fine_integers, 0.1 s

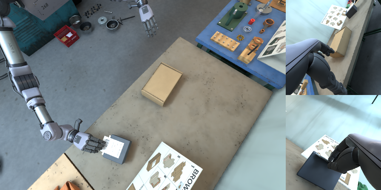R 661 -431 81, 81 24 -53, 50 15 85, 2, tips 15 37 125, 21 54 126, 5 54 126, -11 52 122, -29 52 109. L 468 280 151, 41 0 -91, -65 71 -29, 96, tips 15 12 123, 26 -104 125, 5 -106 126, -16 -106 122, -40 -102 103. Base. Camera 866 -289 802, -24 26 -93, 81 58 -5
66135,-43056,8077,13883,18705,10374,212,1492,3697,12523,2101,5395,12572,500,5423,12643,-1117,5179,12199,-2916,5224,10877,46836,27974,15126,-10529,25373,-2270,9600,1468,1220,12275,2573,-10366,12504,500,-10629,12555,-1611,-10624,12159,-3974,-10207,10305,0,0,0

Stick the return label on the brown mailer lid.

66231,-43039,8057,13891,18703,10373,0,1592,4797,12120,2101,5050,12374,500,4870,12387,-1118,5045,12129,-2816,4924,10877,46868,28014,15133,-10528,25371,-2270,9600,1477,1199,12338,2597,-10485,12486,500,-10604,12536,-1590,-10603,12148,-3938,-10210,10382,2,-6,-2
